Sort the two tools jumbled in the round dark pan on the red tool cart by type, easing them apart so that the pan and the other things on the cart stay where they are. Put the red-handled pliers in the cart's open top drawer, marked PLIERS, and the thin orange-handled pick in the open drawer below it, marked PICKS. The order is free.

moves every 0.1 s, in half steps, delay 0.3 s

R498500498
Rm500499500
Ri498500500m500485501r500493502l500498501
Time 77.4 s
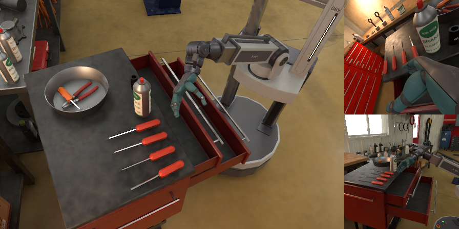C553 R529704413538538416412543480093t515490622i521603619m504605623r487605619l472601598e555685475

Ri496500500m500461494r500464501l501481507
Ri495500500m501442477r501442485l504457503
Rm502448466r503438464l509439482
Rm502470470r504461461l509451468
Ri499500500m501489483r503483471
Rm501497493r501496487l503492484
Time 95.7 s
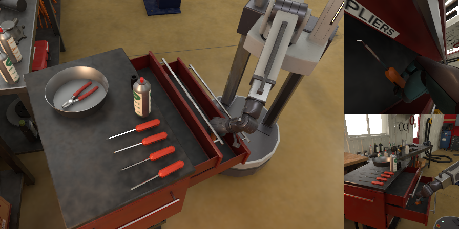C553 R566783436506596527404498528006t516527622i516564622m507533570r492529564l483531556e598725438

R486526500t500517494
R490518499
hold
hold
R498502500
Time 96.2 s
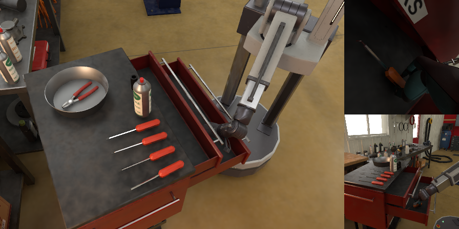C553 R560794436506596528404498528006t515528622i516564622m507533570r492529564l483531556e594733437

hold
Rt501513496i501490498r500500499
Rt500504499i500497500r500500499
Rt500499500i500501500r499500500
Rr499500500
Rt500499500i500501500r500500499
Ri500501500r501500500
Rt500497500i499503500
Rt501492500i500509500m500500504r500500503l500500502
Rt501488500i500512500m500501506r499500503l500500508
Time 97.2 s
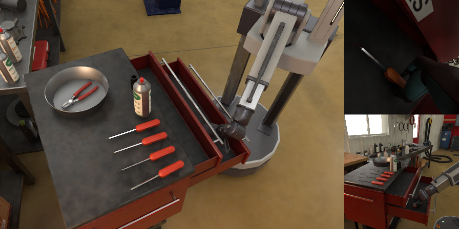C553 R560794437506596528404498528008t514526622i515566623m507533570r492528564l483531556e594733437

Rt502487500i500508500m500502511r499501509l500499508
Rt502490500m500501506r499501506l500500506
Rt502493501m500501503
R500500498m499501506r500501503l500501502
R506488499t502497501r500501503l500501502
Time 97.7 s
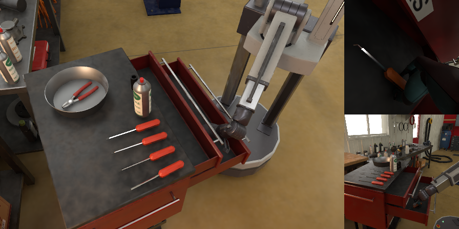C553 R560794437506596528404498528024t514516621i515577623m507534579r492529571l482530563e594733437

R512474498t501499500r500501503l500501502
R520456497t500504500m500501503r499501503l500501505
R526444496498502500500t499507500l500501505
R530436498494508503500m500501501r500501502l500501502
R530436498491516507500l500501502
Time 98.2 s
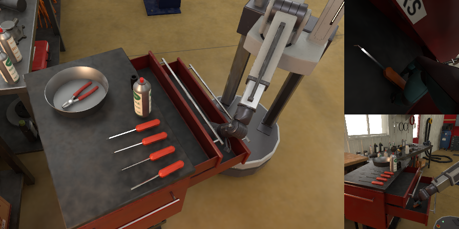C553 R562790436506596528404498528029t516512622i515577623m506535585r492530576l482532566e596728437

R526450496487520510500
R518470497483522510500
R512482498481522511500l500500501
R508486497483524510500
R505488495484524512500
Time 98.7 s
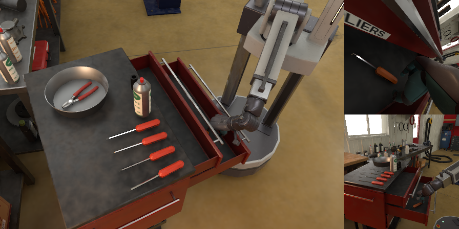C553 R569776435503598520408495539023t515518622i515577623m506536587r491532579l482533570e603716439

R505488495484524512500
R505486495482524513500
R503482495482526513500
R503476493482526513500
R503470492482528513500
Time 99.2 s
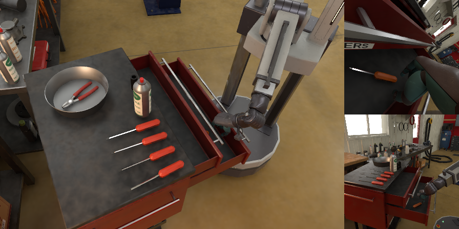C553 R571772434495600505418493557023t515518622i515577623m506536587r492532579l482533571e606714440

R505460489482528513500
R503450490482530513500
R500436488480530513500
R496422486482528513500
R488410488484526512500
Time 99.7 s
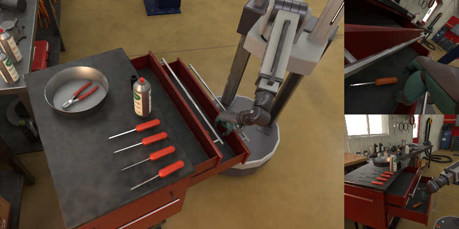C553 R572764431481598490437496578023t515518622i515577623m506536587r492532579l482533571e609706439

R476402489484524514500
R461402493486520514500
R447408499488516512500
R432416508490512512500
R421424515492506513500
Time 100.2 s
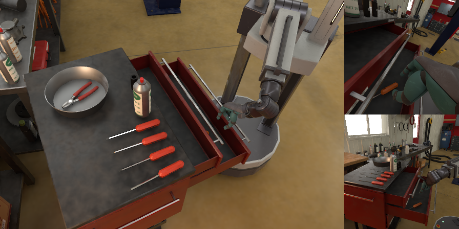C553 R569741428466592480458504591023t515518622i515577623m506536587r492532579l482533571e608688437

R412436521494502513500
R404442524496500513500
R401450526496496513500
R399456530497494510500
R398462533499494510500
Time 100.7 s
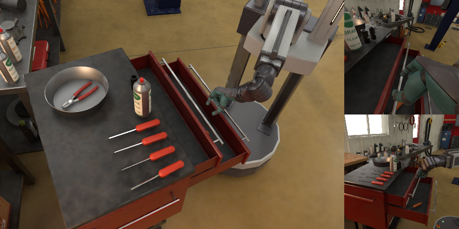C553 R550720431456586476465508593023t515518622i515577623m506536587r492532579l482533571e594675441

R398464533499492510500
R398468535499490510500
R396470539501490510500
R394472539501488510500
R394474539501488510500
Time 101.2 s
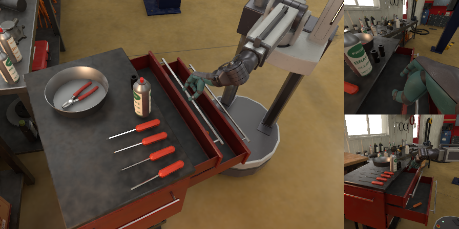C553 R524709439450582471459507591023t515518622i515577623m506536587r492532579l482533571e577668450

R392476538501486508500
R394480535503486506500
R392482534505486505500
R389484530505486505500
R386486524505484503500
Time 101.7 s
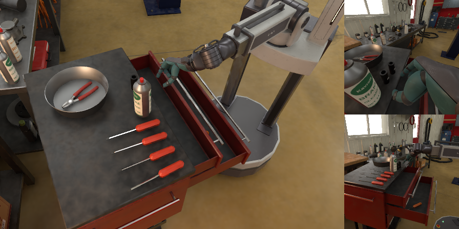C553 R497702449449579466449504586023t515518622i515577623m506536587r492532579l482533571e556665461

R385490518504482501500
R385494512506482501500
R386496508506484499500
R385500500506484497500
R386502494505482495500
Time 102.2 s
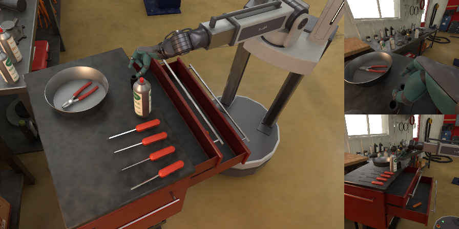C553 R469698456452579462438500578023t515518622i515577623m506536587r492532579l482533571e531662468

R391506489507482495500
R399506488507484495500
R413508486505486495500
R427508486503488495500
R443506486503492495500
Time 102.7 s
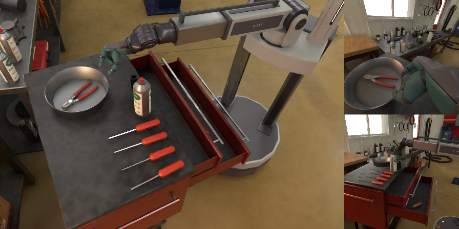C553 R440699455462583460427499568023t515518622i515577623m506536587r492532579l482533571e502661468

R458504488504494497500
R475502493
hold
hold
hold
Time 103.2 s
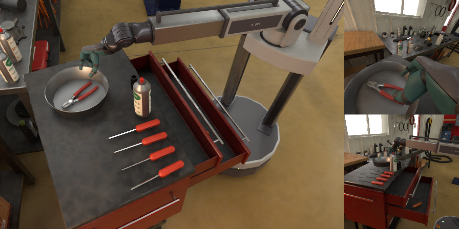C553 R425700452468586460422500562023t515518622i515577623m506536587r492532579l482533571e488661467

R497518494500498500500t500496500i500503500
R495538491t500493500i500507500
R490556485t500490500i500510500
R490564483
R489564481
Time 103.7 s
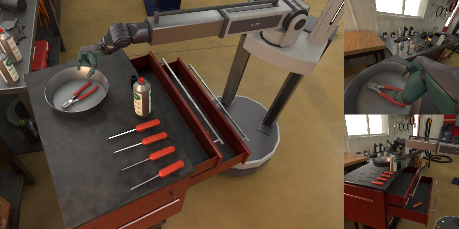C553 R424703451469586460421500561025t515517622i515578623m506536587r492532579l482533571e487664466

R487558482i500501500
R487548482
R490540483
R492534485
R492528489
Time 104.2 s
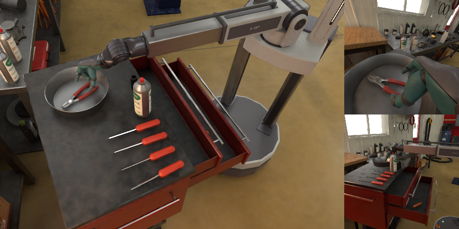C553 R421718447469586459421500561038t515508622i515587623m506536587r492532579l482533571e484677462

R495520491
R495514493
hold
hold
Rt499500500
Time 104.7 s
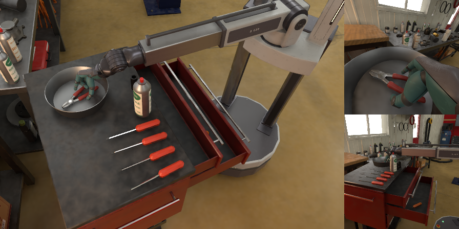C553 R419726444469586459421500561039t516508622i515587623m506536587r492532579l482533571e482683460

hold
Rt499502500i500497500
R500504498t499505500i500494500
Rt499504500i500496500
Ri500495500
Ri500493500
Rt499503500i500497500
Rt498504500
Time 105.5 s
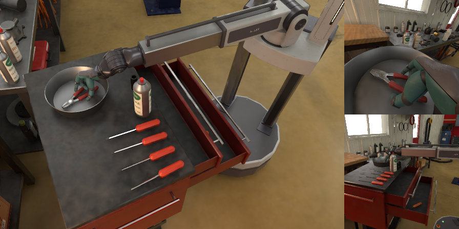C553 R419726444469586459421500561035t517509622i515582623m506536587r492532579l482533571e481683460

Rt498505500
Rt498505500
Rt498505500
Rt498505500
Rt498505500
hold
Rt498504500
Rt498504500
hold
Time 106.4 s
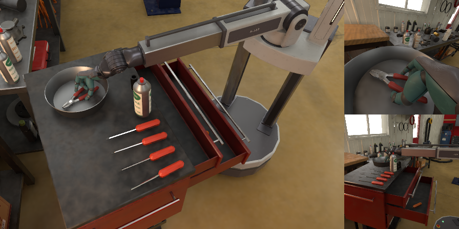C553 R419726444469586459421500561028t517515622i515580623m506536587r492532579l482533571e481683460

Rt498501499
Rt499510498i501487500m500500499r500499498l501500499
Rt500526493i503471495m500498496r500499496l501499496
Rt502539485i505456487m500498496
Rt503542483i506454484m500498496r500499496l502499496
R500494500t503543482i506454483m500498496r500499496l502500496
R500484500m501498496r500499496l502500496
R500470500t504542481m501499496r500499496l501499496
R502460500m500499496r500499496l500499496
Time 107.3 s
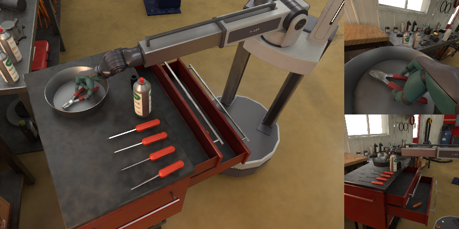C553 R419726444469586459421500561021t517519621i516576623m506534582r492530575l483531566e482683460

R504448501t503538484i507458486m500499496r500499496l500499496
R505442503t504542481i508453483m500499496r500499496
R505434505m500499496r500499496l500500498
R505430507m500500496r500500496
R505438505l500501499
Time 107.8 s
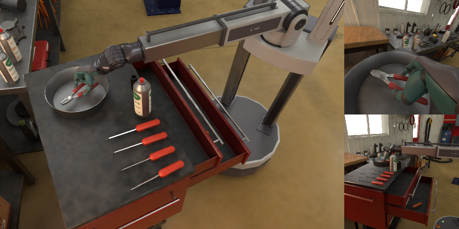C553 R419717444469586459421500561020t517519622i514576623m507532576r492529569l483530559e482673460

R505452503
R502472502m500501498r500500497
hold
hold
hold
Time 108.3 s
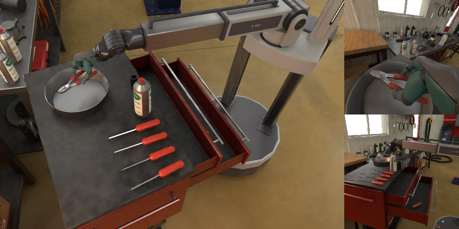C553 R420702446469586459421500561019t517520622i515576623m507532572r492529565l483531557e483662462

R508496503503494504500
R519490507507488509500
R528486512512484512500
R533484516512480514500
R539484519515476518500
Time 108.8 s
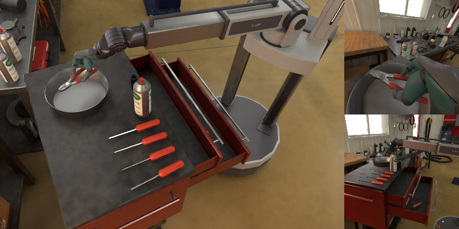C553 R422701447468586460419496558020t517520622i515576623m507533570r492528564l483531556e486662463

R545482520517474520500
R548480522517474520500
R549480521517472520500
R552480523517472520500
R554480527517472520500
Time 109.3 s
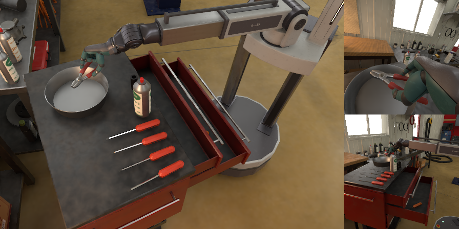C553 R432697452462586465411476538020t517520622i515576623m507533570r492528564l483531556e500663472

R559480528517472518500
R560480526515472518500
R563480529515470518500
R565482531514470516500
R569486533516468514500
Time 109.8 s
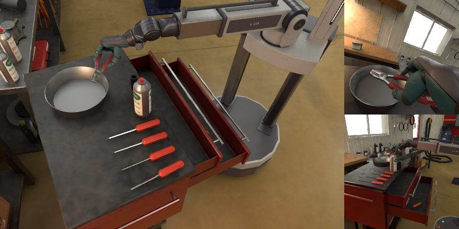C553 R447691459456584468411456509020t517520622i515576623m507533570r492528564l483531556e517664485

R572490536516466512500
R574498536513464508500
R578510537511464505500
R576532536510464499500
R573554532509466493500
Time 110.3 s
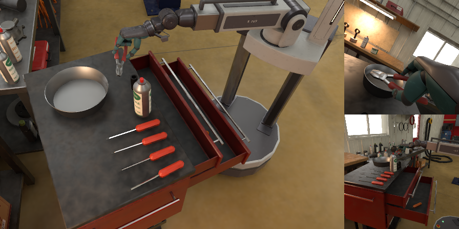C553 R465689468455583466419446477020t517520622i515576623m507533570r492528564l483531556e533664501

R564574525508468487500
R557586520505472481500
R548594513505476475500
R542596508504478471500
R535594503503480467500
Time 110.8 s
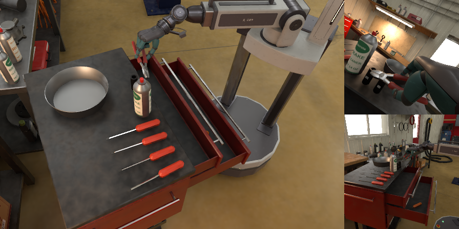C553 R484704477470587462426454451020t517520622i515576623m507533570r492528564l483531556e542673515

R528586500503484465500
R524576497503486465500
R520570495503488465500
R513566494503490467500
R509564493501490467500
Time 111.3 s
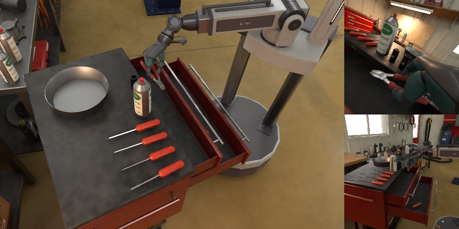C553 R494727478501592461425475439020t517520622i515576623m507533570r492528564l483531556e537686519

R505570489502492469500
R498574488502492473500
R492572487501494482500
R488566488501498490500
R486558490501498494500
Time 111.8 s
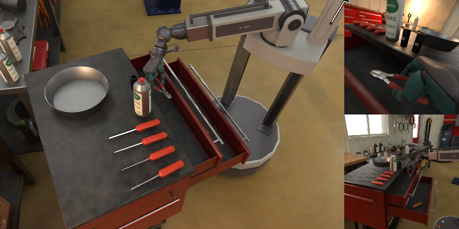C553 R498746476530588463427497432020t517520622i515576623m507533570r492528564l483531556e525699517

R486550490
R487540492
R489532493
R491522495
R495516495
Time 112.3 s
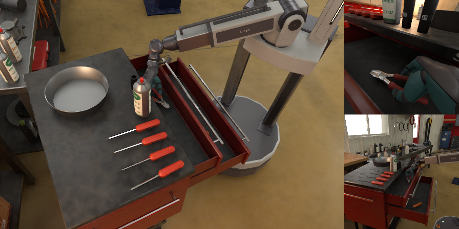C553 R495761473536586464428501431020t517520622i515576623m507533570r492528564l483531556e518711515

R497506496
hold
hold
hold
hold
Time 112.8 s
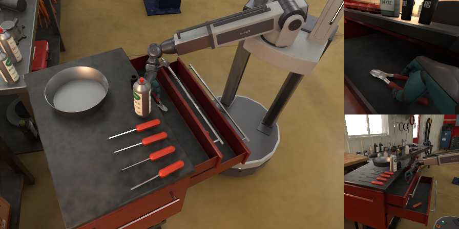C553 R493764473536586464428501431020t517520622i515576623m507533570r492528564l483531556e517714515

R500502498t501523493i503475495r500500499
Rt500499500i501500500r500500499
Ri500501500r499500500
Rr499500500
Rt500500499i499500500r500500499
Ri500501500r501500500
Rt500496500i500504500m500500501
Rt499493501i500507500m500501508r499501505l500500502
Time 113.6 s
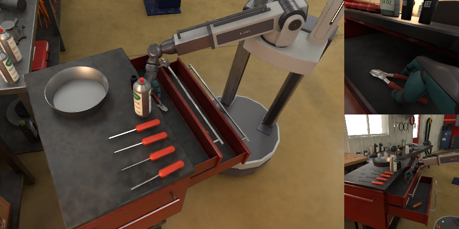C553 R493765473535586464428501431024t517517621i515579623m507533570r492528565l483531557e517714515

R502492500t498495501i500505500m500502509r499501506l499501507
R504480501t498499500i500501500m500502509l499500507
R508466503i500498500m499502508r500502506l500501510
R511456505t500502500i500497500m499502507r500502505
R513444506m500501503r500502504l500501504
R513432508500502502500m500501503r499501503l500501502
